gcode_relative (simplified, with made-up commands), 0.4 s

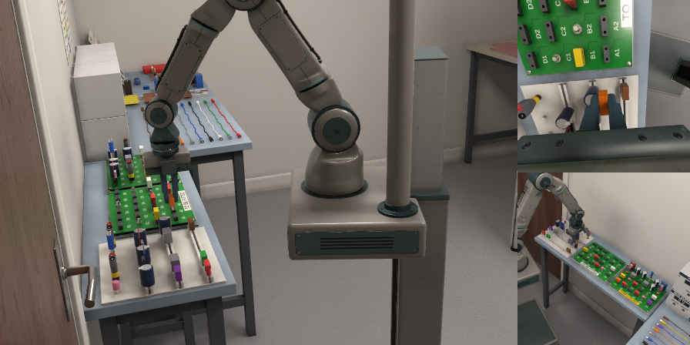R 469 27 105, 1 0 -100, -95 -32 -1, 12. Base. Camera 104 1454 725, 9 -93 -36, -100 -7 -6

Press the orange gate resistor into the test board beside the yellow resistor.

G91 G1 X9.1 Y-50.5 Z-26.0 A0.0 B0.0 C0.0 S0.0
